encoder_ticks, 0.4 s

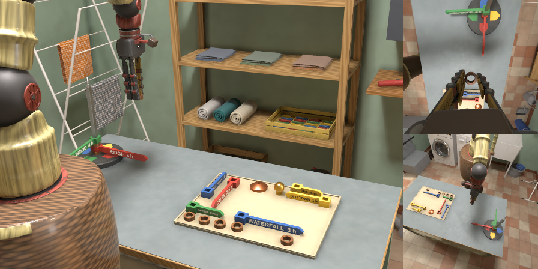R joints 5 21 30 79 -1 50 -82, 657 -60 1140, 0 -1 -100, 97 -22 0, 31. Torso joints 402. Base. Camera -784 -541 1619, 90 17 -39, 17 -99 -4
2107,2285,2390,2943,2039,2621,1118,31,402,0,0,2048

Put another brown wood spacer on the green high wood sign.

2005,2353,2328,2840,2046,2719,1227,30,402,0,0,2048
